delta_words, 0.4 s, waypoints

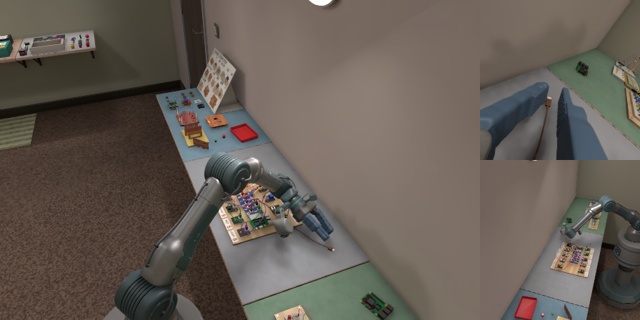R 286 999 903, 64 44 -63, -65 -14 -75, 21. Base. Camera 1063, -2 58 81, 100 3 0

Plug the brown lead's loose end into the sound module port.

R right 13 down 27 near 7 tipnear 4 ccw 4 B500500500
